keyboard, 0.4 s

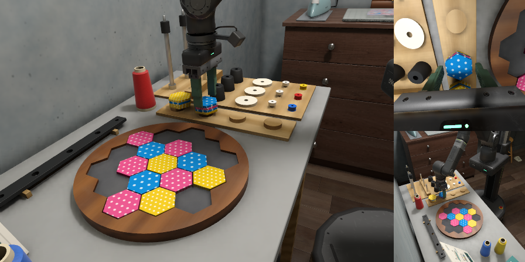R 2 277 637, 0 100 0, -48 0 -88, 64. Camera 334, -4 51 86, 100 7 0

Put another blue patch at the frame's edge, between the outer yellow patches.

> f3 w1 x5
